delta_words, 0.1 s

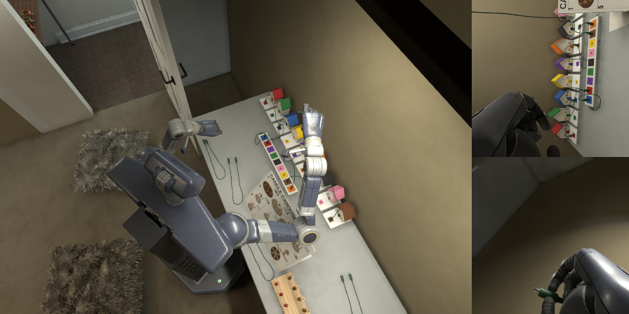R 234 959 668, 2 51 86, 0 -86 51, 1, tips 18 35 107, 18 56 108, 6 45 63, -10 43 56, -22 42 51. L -155 1253 779, 12 77 63, -98 0 18, 12, tips 18 -28 106, 18 -65 107, 7 -44 75, -10 -41 66, -21 -39 59. Base. Camera 1607, -3 89 45, 100 3 0

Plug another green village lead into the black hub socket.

R right 1 near 2 tipaway 0 close 1t500505498i501494497m500500500r500500500l501499501 L up 1 near 1 tipaway 0 open 1t500501500i500500500m500500499r500500500l500500500 B522546509
